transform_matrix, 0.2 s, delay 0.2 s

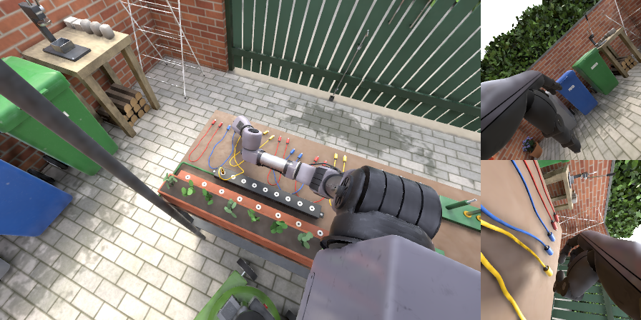R 452 -614 39, -2 -67 -74, 98 -18 13, 5, tips 15 32 108, 22 61 109, 5 44 74, -11 40 66, -27 38 59. L 416 321 138, 55 1 -83, -82 16 -54, 96, tips 15 12 123, 26 -105 124, 5 -106 125, -16 -106 122, -40 -102 103. Base. Head -63 60. Camera 190 -59 782, 23 -44 -87, -89 -45 0
right matrix: 0.221 0.975 -0.020 0.452 0.723 -0.177 -0.668 -0.614 -0.655 0.133 -0.744 0.039; gripper: 0.005; thumb: 0.015 0.032 0.108; index: 0.022 0.061 0.109; middle: 0.005 0.044 0.074; ring: -0.011 0.040 0.066; little: -0.027 0.038 0.059
left matrix: -0.131 -0.824 0.552 0.416 -0.986 0.164 0.010 0.321 -0.098 -0.543 -0.834 0.138; gripper: 0.096; thumb: 0.015 0.012 0.123; index: 0.026 -0.105 0.124; middle: 0.005 -0.106 0.125; ring: -0.016 -0.106 0.122; little: -0.040 -0.102 0.103
base: 0.000 0.000 0.000
head: -1.099 1.051

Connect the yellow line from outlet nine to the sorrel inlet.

right matrix: 0.221 0.975 -0.019 0.455 0.724 -0.177 -0.667 -0.613 -0.654 0.134 -0.745 0.005; gripper: 0.000; thumb: 0.016 0.036 0.108; index: 0.022 0.058 0.109; middle: 0.005 0.043 0.074; ring: -0.011 0.040 0.067; little: -0.027 0.038 0.060
left matrix: -0.131 -0.824 0.551 0.416 -0.986 0.164 0.010 0.322 -0.099 -0.543 -0.834 0.138
head: -1.098 1.051
